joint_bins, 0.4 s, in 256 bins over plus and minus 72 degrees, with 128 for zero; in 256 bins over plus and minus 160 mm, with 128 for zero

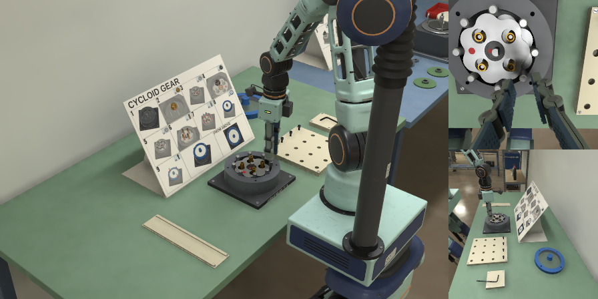R joints 33 17 13 130 -6 34 -32, 361 -131 96, 0 0 -100, 28 -96 0, 25. Torso joints 375. Base. Camera -492 1080 1064, 54 -64 -55, -76 -65 0

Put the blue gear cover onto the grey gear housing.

128 128 128 128 128 128 128 46 128 128 120 128
